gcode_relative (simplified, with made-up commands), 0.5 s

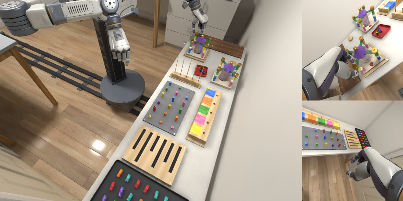R 485 -193 1010, 0 0 -100, 97 -26 0, 17, tips 15 24 125, 15 69 126, 6 43 74, -10 40 66, -22 39 60. L 429 384 922, 0 0 -100, -96 -29 0, 15, tips 16 -26 125, 15 -68 126, 6 -44 74, -10 -40 66, -22 -39 59. Base. Camera 1014 -471 1517, -44 38 -81, 61 79 4

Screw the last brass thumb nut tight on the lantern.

T1 G91 G1 X0.0 Y0.0 Z0.0 A0.0 B0.0 C0.0 S17.7
T2 G91 G1 X0.0 Y0.8 Z-2.4 A-0.1 B0.1 C58.2 S14.7
